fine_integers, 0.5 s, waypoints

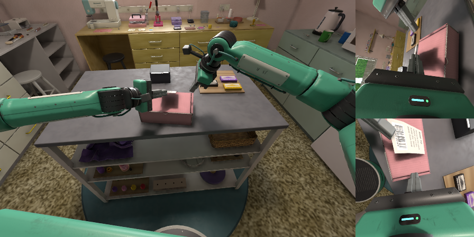R 646 7 946, 21 38 -90, 97 0 22, 0. L 605 123 947, 72 -62 -31, -40 -1 -91, 0. Base. Head 7 46. Camera 115 3 1300, 70 9 -71, 12 -99 0
64631,732,94641,-20392,-21412,-6470,0,60502,12256,94665,-12356,19418,-16038,23,0,0,0,1225,7991

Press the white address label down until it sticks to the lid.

67599,9198,92422,-20268,-21601,-6521,41,58866,12331,90328,-12365,19409,-16044,15,-2,-2,-1,1232,7990
